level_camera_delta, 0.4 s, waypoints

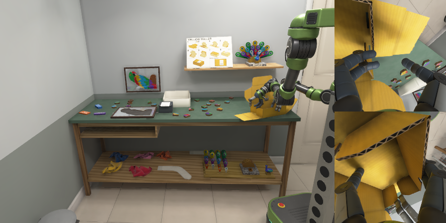R 851 663 1828, -35 89 -28, -2 -31 -95, 120, tips 0 -69 145, 12 68 146, -12 67 146. L 664 626 1805, -40 91 12, -86 -32 -39, 46, tips 0 32 130, 12 -35 133, -12 -29 130. Base. Camera 703, -1 33 94, 100 4 0

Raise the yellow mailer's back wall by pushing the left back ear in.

R501517497492501499505t500494498i500500500m500496502 L501510495504501503497t500501500i500506497m500499501 B500500500
